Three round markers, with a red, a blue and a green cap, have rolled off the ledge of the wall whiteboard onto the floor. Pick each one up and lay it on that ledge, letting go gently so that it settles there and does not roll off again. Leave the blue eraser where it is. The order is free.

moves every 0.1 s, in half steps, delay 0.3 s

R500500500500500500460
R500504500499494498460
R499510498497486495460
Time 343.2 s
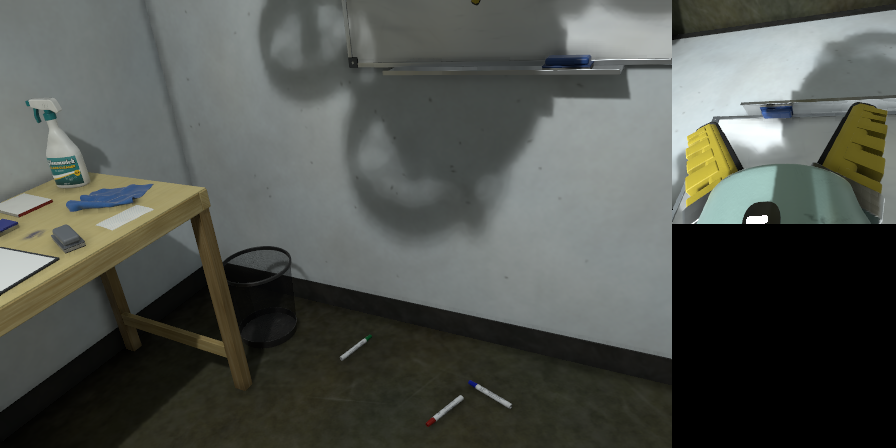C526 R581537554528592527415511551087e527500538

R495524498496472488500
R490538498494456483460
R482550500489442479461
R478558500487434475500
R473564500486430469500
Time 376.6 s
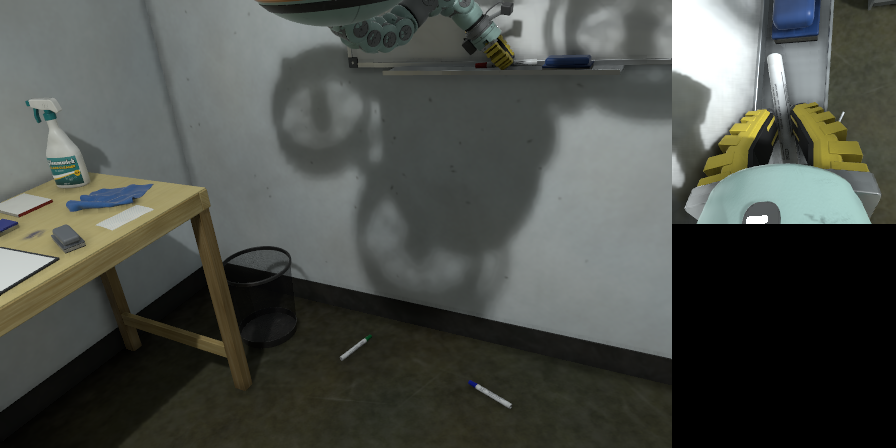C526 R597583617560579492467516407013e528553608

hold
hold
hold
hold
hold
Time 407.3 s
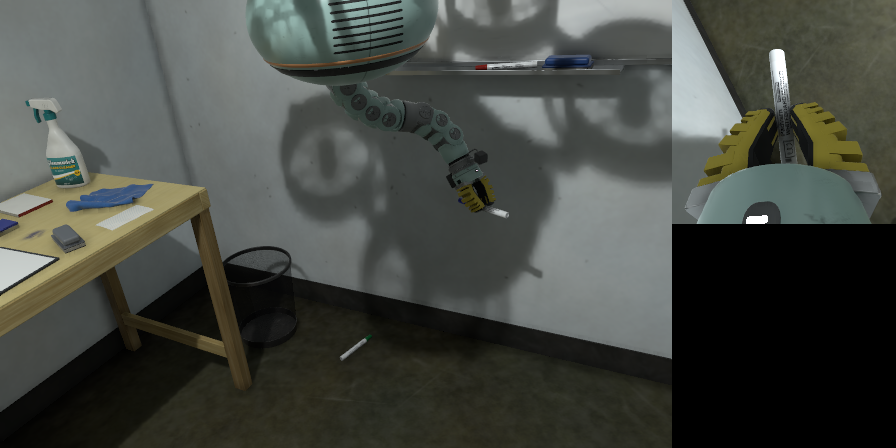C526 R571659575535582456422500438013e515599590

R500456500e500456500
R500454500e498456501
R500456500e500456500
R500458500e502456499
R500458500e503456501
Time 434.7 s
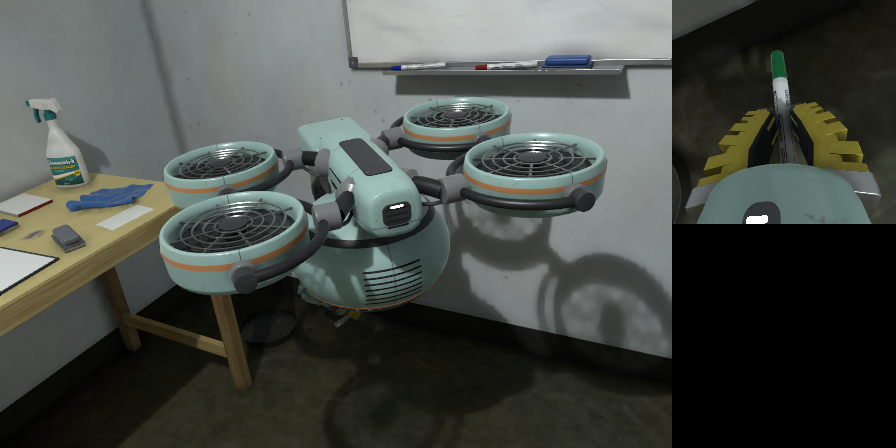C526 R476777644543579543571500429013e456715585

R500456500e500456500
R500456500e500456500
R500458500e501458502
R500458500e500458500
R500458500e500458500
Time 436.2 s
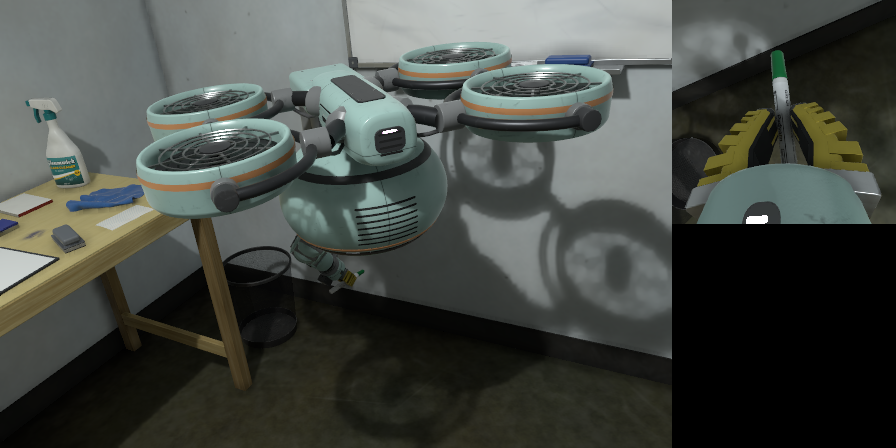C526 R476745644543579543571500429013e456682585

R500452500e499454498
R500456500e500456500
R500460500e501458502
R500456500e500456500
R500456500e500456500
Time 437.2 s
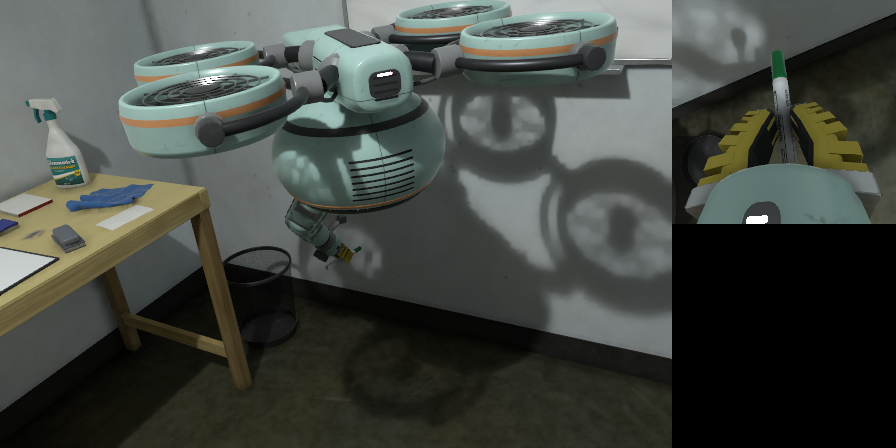C526 R476723644543579543571500429013e456660586

R500458500e501456502
R500464500e504460503
R500470500e505466504
R500478500e503474501
R500484500e501484502
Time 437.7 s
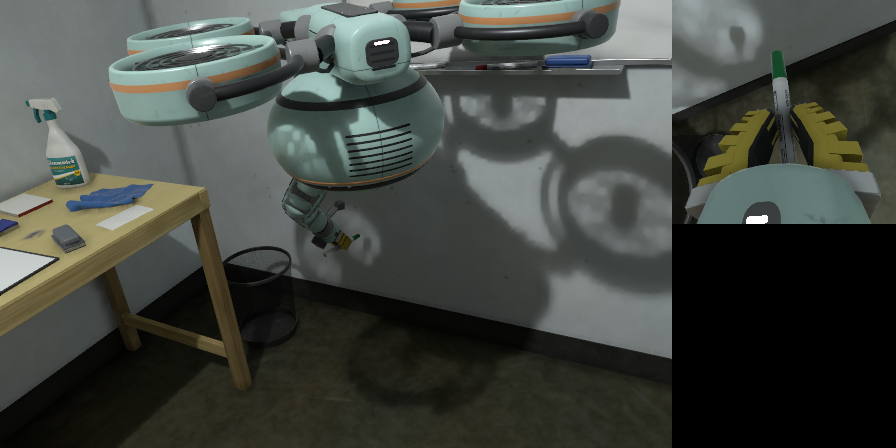C526 R476711644543579543571500429013e456649586

hold
hold
hold
hold
R500496500
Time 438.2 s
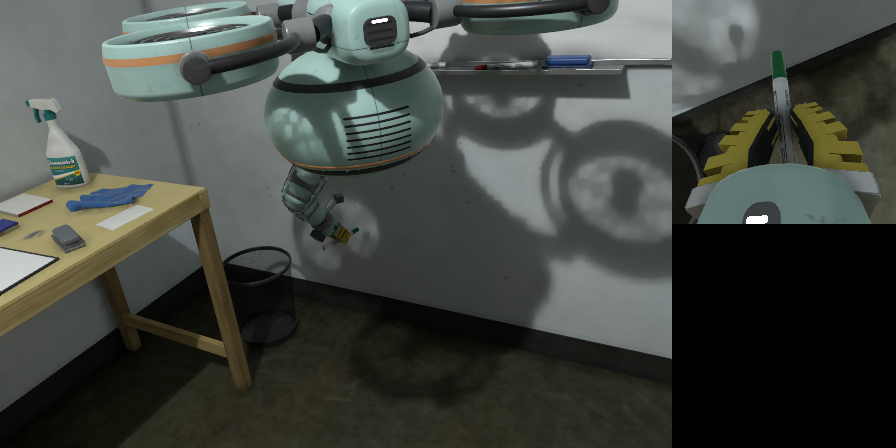C526 R476707643543579543571500429013e457643586

R500494500
R500488500e500488500
R500480500e501480502
R500472500e501470502
R500466500e501466502
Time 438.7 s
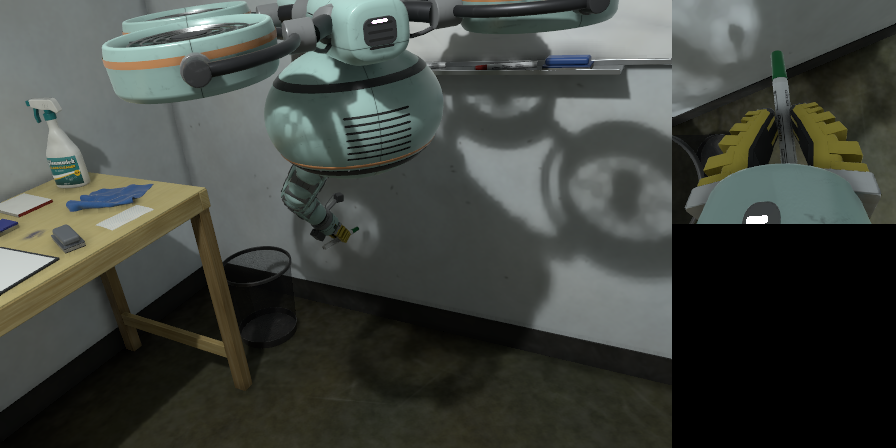C526 R476706644544579543571500429013e456643586

R500458500e500458500
R500452500e499454498
R500446500e496450497
R498446501e496450497
R500448500e497452499
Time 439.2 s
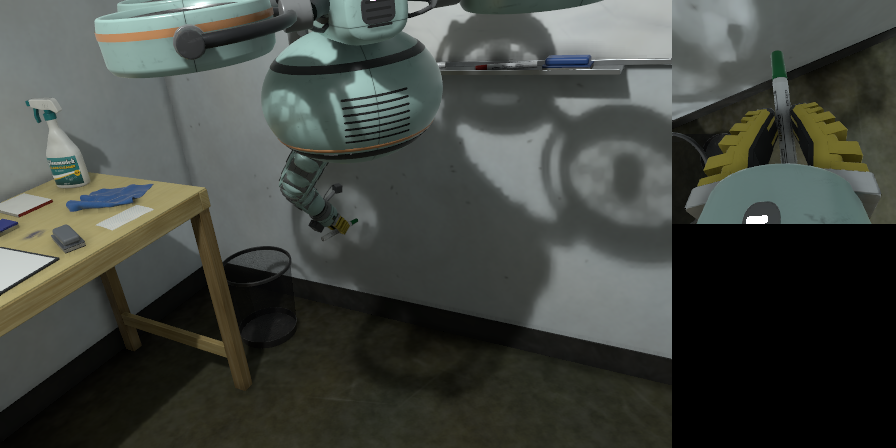C526 R476697644544579543571500429013e456635586

R500454500e499456498
R500460500e500458500
R500460500e500460500
R500458500e500458500
R499456498e499456498
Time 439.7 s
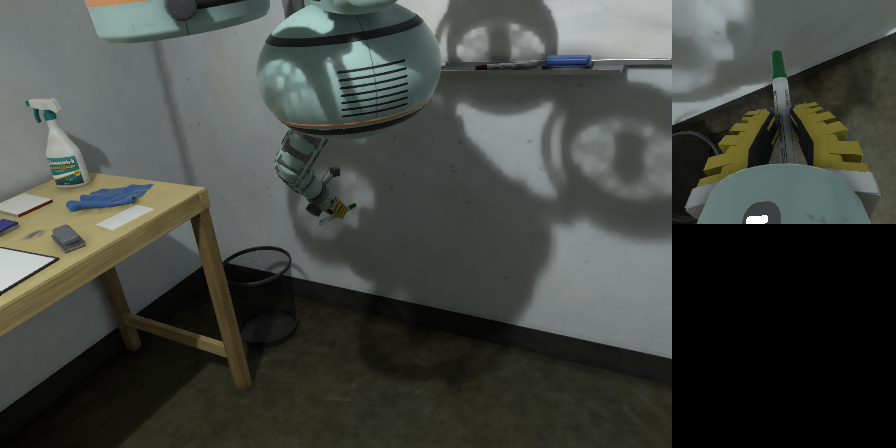C526 R476684644543579543571500429013e456623585

R499458498e500456500
R500456500e500456500
R501456502e501456502
R500456500e501456502
R500454500e500454500
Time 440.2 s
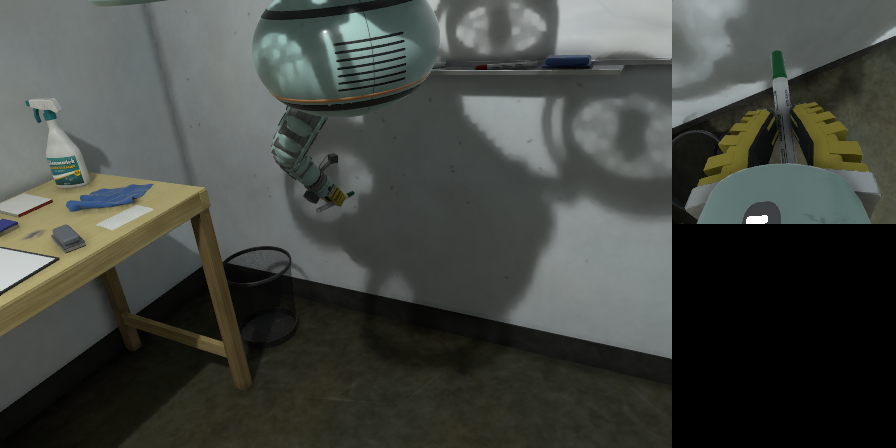C526 R476674643543579543571500429013e456612585

R500454500e500456500
R500456500e500458500
R500458500e500458500
R500458500e500458500
R500458500e500458500
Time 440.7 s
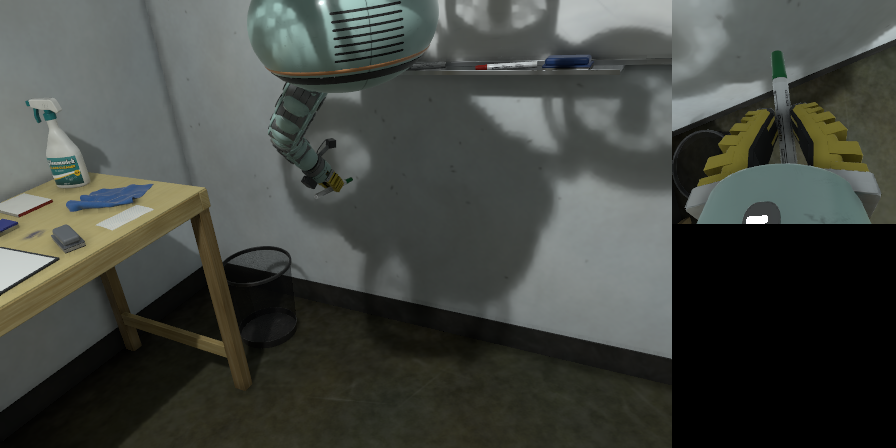C526 R476662644543579543571500429013e456601585

R500458500e500458500
R500460500e500458500
R500460500e501458502
R500456500e500456500
R500452500e499454498
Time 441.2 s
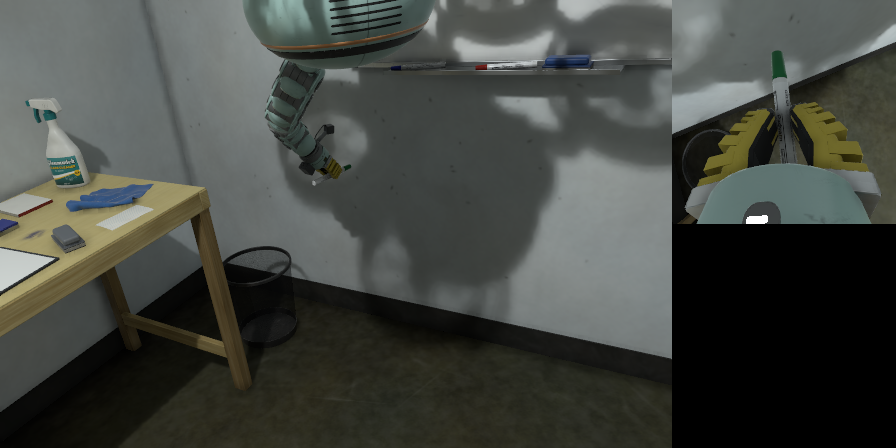C526 R476652644543579543571500429013e456590585

R500456500e500456500
R500458500e501458502
R500458500e501458502
R500454500e500456500
R500456500e500456500
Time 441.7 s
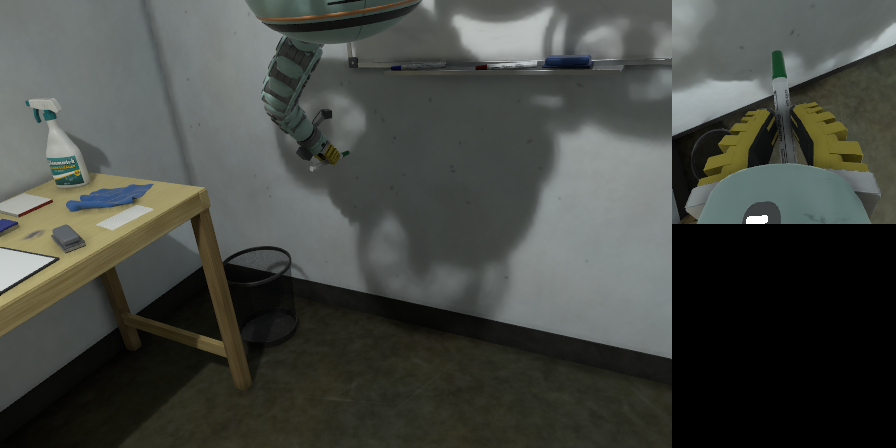C526 R476641644543579543571500429013e456579585

R500456500e500456500
R500456500e500456500
R500456500e500456500
R500456500e500456500
R500458500e500456500
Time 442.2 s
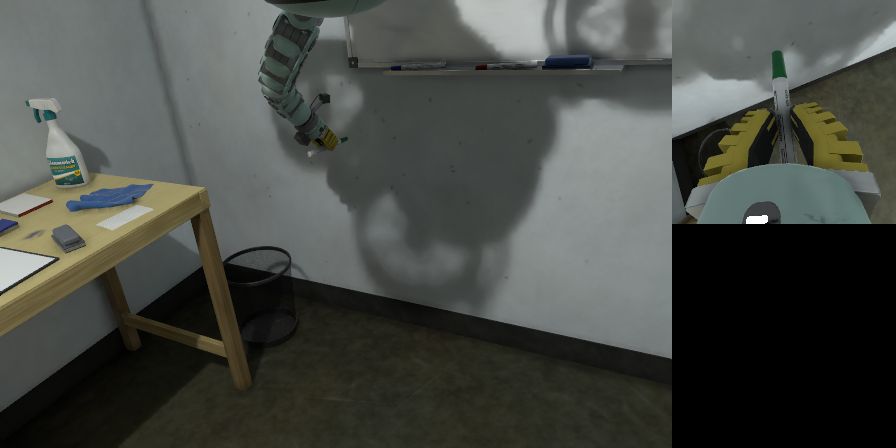C526 R476630644543579543571500429013e456568585

R500460500e503458501
R500468500e505462504
R500476500e505470504
R500484500e501480502
R500488500e500490500
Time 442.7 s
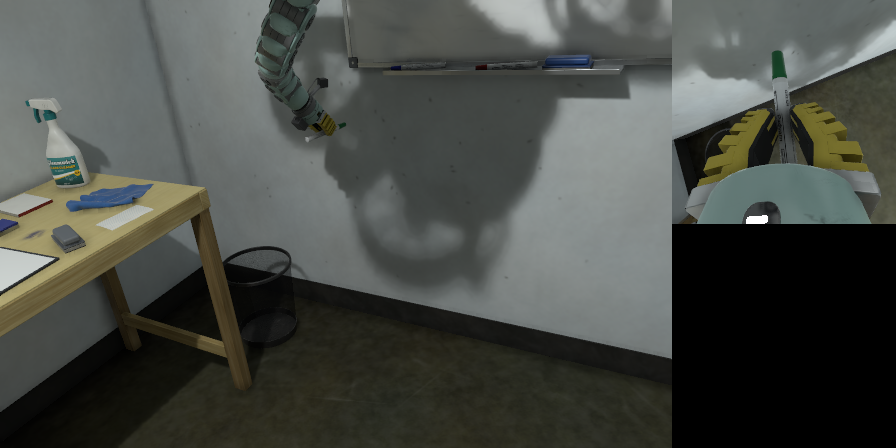C526 R476619644544579543571500429013e456557586

R500494500
hold
hold
hold
R518496495502504499500
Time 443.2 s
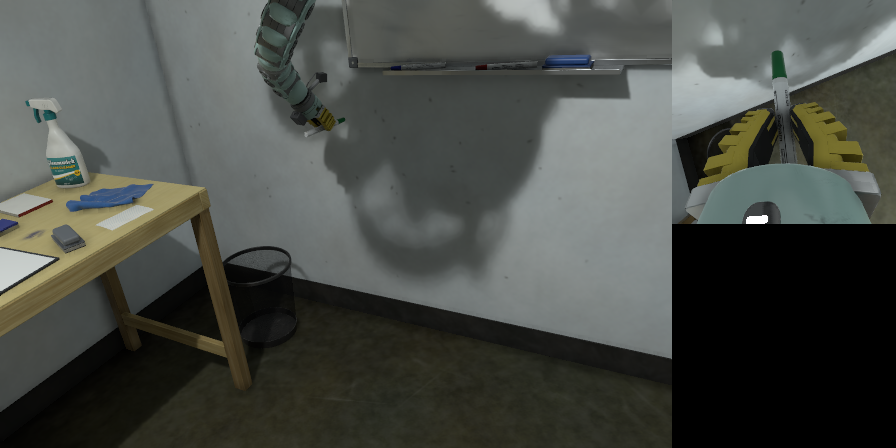C526 R476616643543579543571500429013e457553586

R537494485502508499500
R566492471501514502500
R584492457501520502500
R597488452503526501500
R596486451503528501500
R596484451505530502500
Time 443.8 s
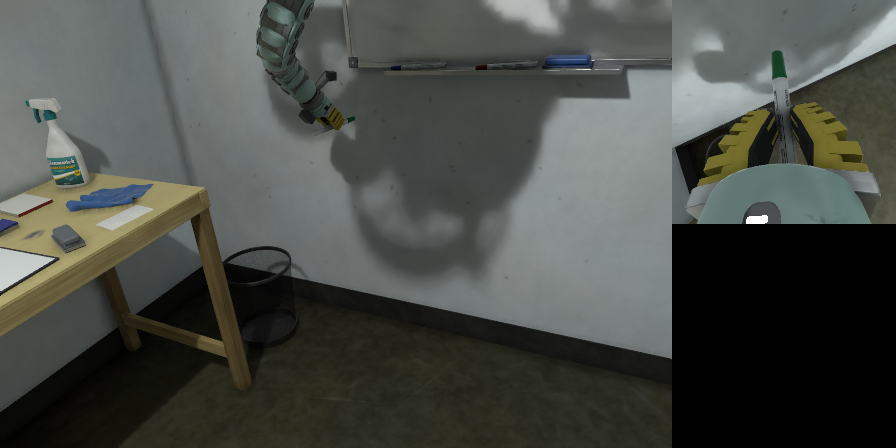C526 R485615640546579541566501424013e458553583

R597480452505534502500
R596478451505536502500
R596472455505538502500
R595470453504540500500
R594466456504540500500
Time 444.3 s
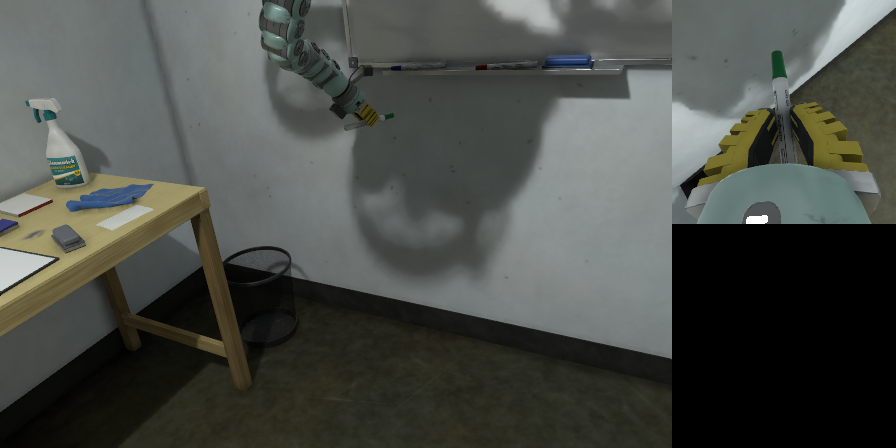C526 R509611627553579530544505410013e465553577

R593460457504540500500
R592452460504540500500
R588444466504540500500
R586438474504538500500
R581428483504536498500
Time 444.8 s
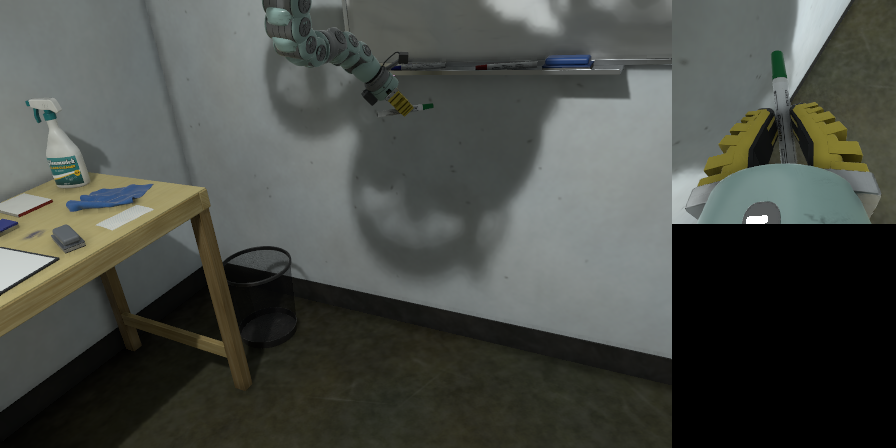C526 R533603616560578515512510401013e476554576

R575422493504534498500
R569418512503532501500
R565420534504528500500
R561438558502522499500
R554464571500516500500
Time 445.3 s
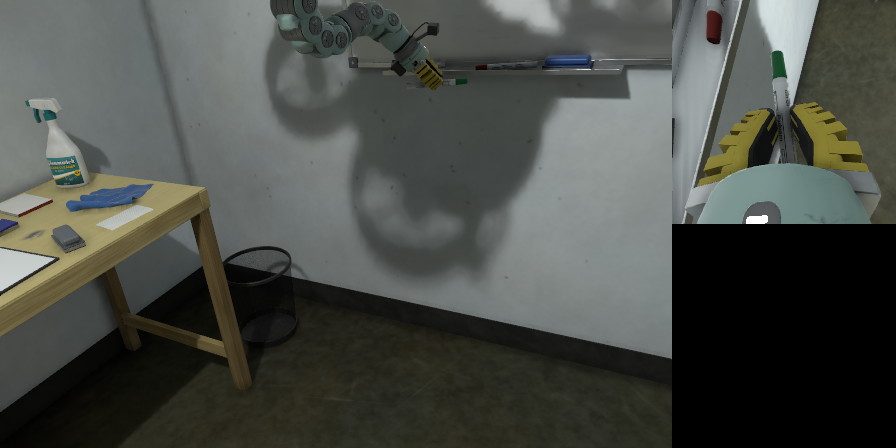C526 R553586611563578500482514403013e488551583

R548490572500510500500
R536512560500504500500
R522520543
R515514528
R505510511
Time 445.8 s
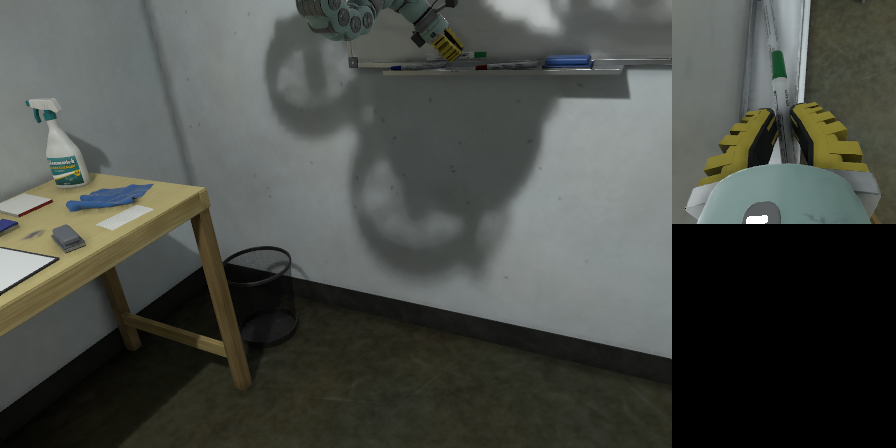C526 R567576626562578491467515407013e504545603

hold
R500502500
hold
hold
hold
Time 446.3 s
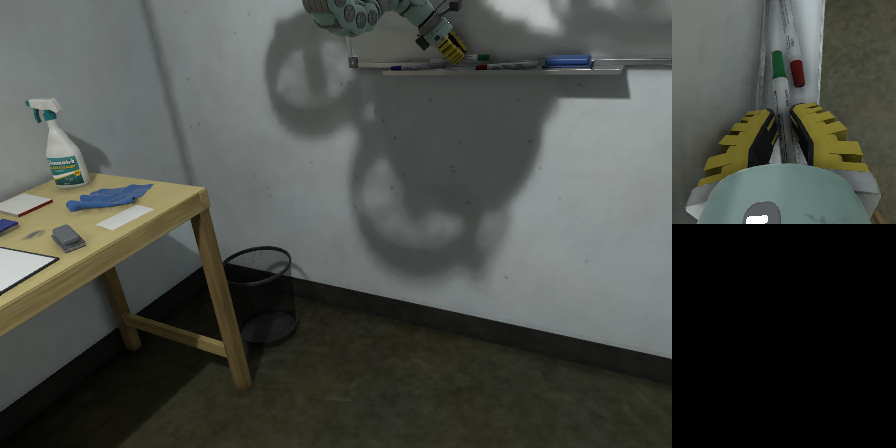C526 R570578631562578491467515407013e507544608

R501504502
R502508504
R502510504
R501508502
R501508502
R500508500
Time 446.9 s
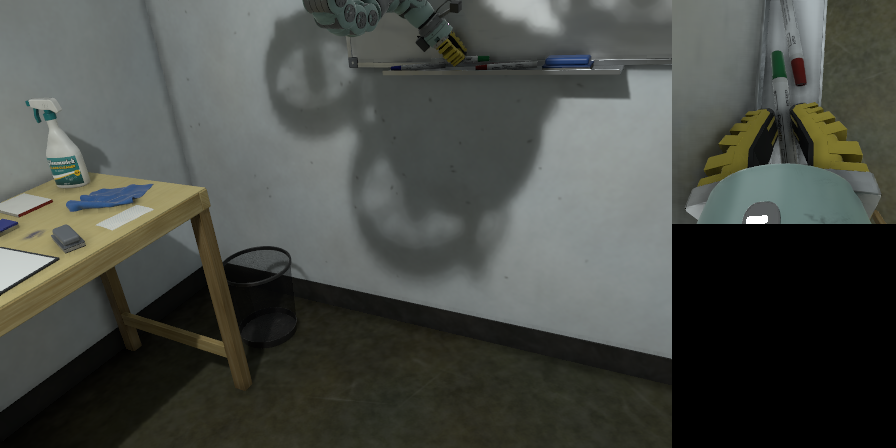C526 R570580632562578491467515407013e507544609

R500508500
R500508500
R500508500
R500506500
R499508498
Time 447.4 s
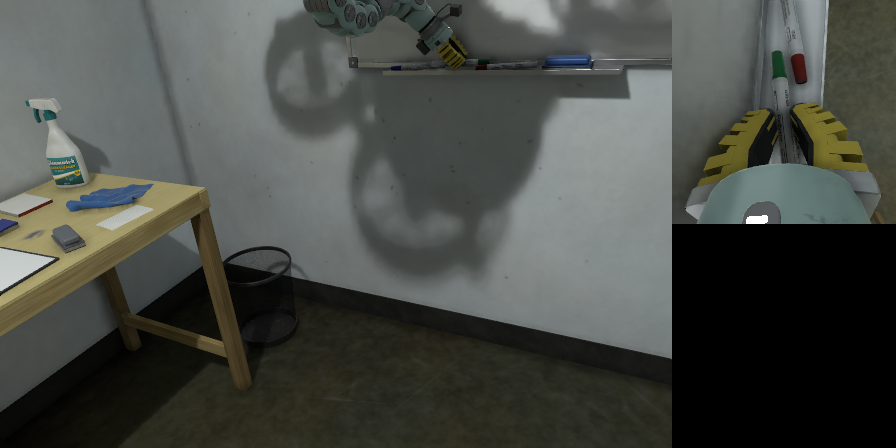C526 R570582632562578491467516407013e507545609

R500508500
R499508498
R499500498
hold
hold
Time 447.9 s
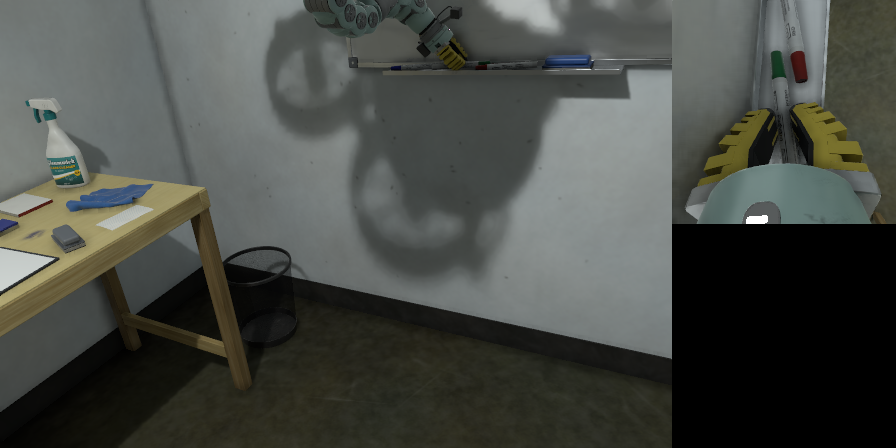C526 R570583632562578491467516407013e507545609

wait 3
R499502498500500500512
hold
hold
R499502498
hold
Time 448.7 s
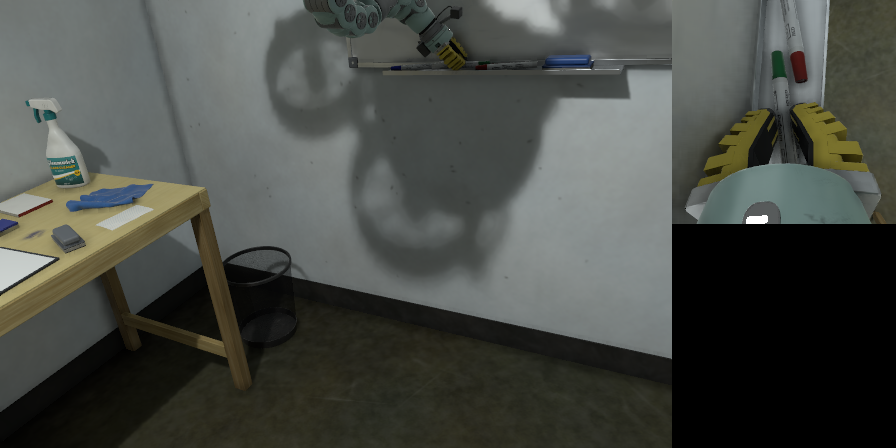C526 R570583632562578491467516407013e507545608

hold
hold
R495498491
R495490491
R495478489
R497470490
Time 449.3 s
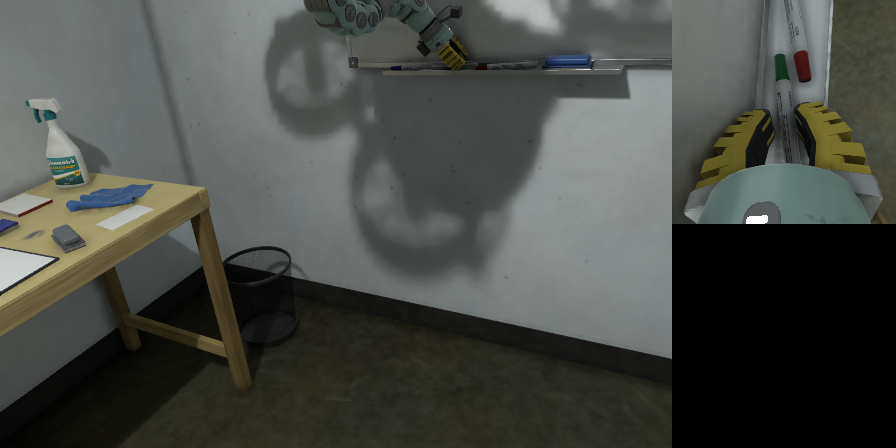C526 R570583633562578492467517407023e507545609

R494466488
R490468480500500500508
R475468456500500500500
R463466436499500498540
R452472419499500498540
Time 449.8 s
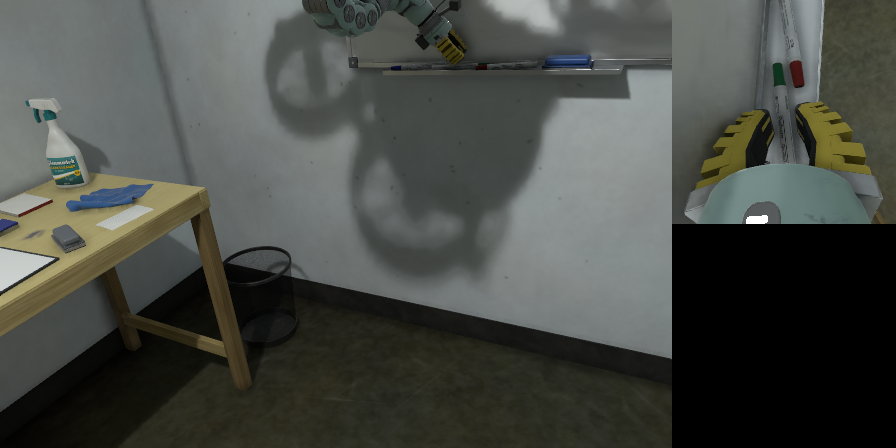C526 R569577631562578492467516407024e507544608

R449482414500500500540
R454490416498502501539
R458498423e445502450
R468500442e448502468
R476504458e459502481
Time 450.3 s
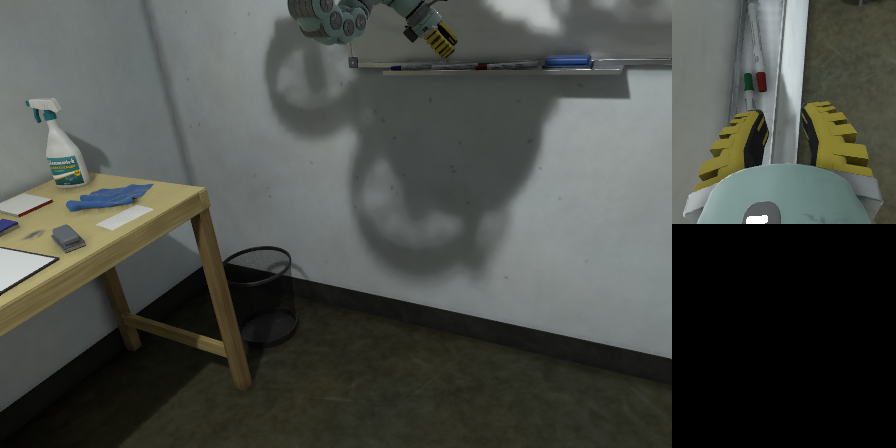C526 R560570615563578493468517407039e499545594

R489502479
hold
hold
hold
hold
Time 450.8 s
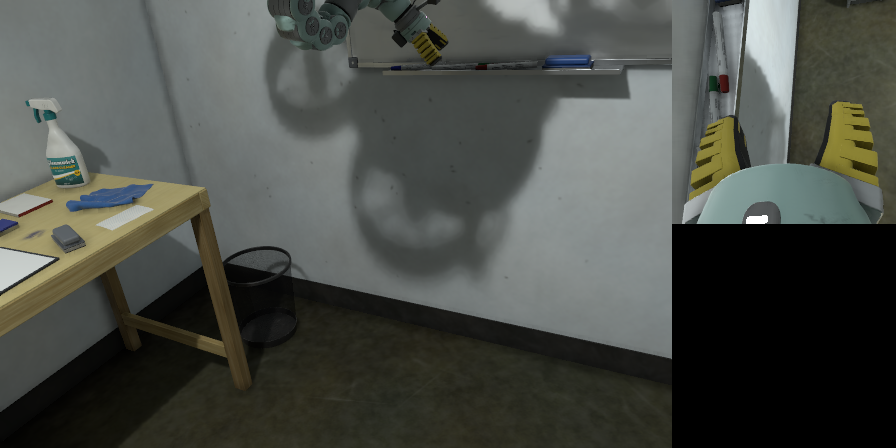C526 R552569602562578492468516407071e488545586

hold
hold
hold
hold
hold
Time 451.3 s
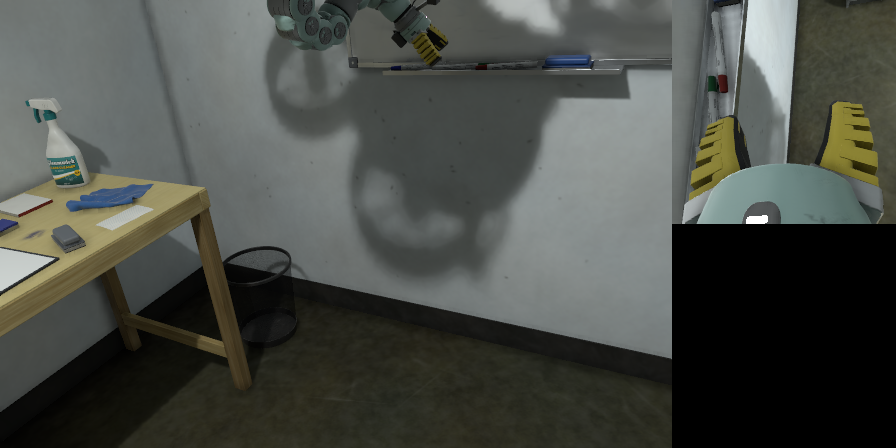C526 R552569602562578491467516407071e488545586

hold
hold
hold
hold
hold
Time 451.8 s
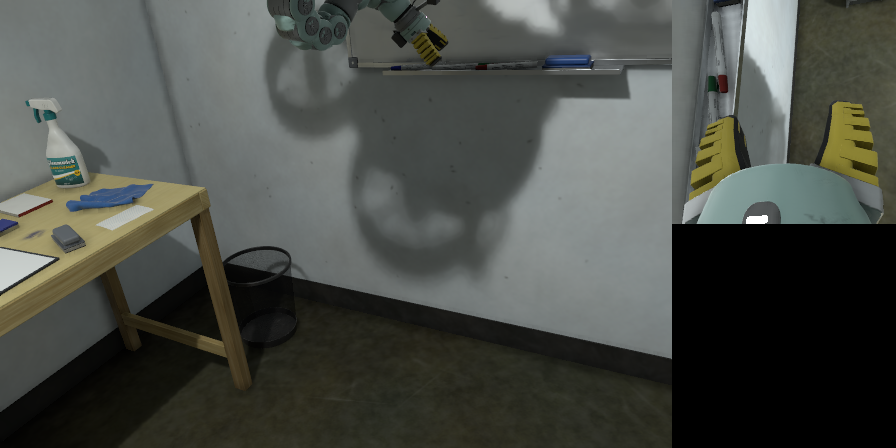C526 R552569602562578491467516407071e488545586

done
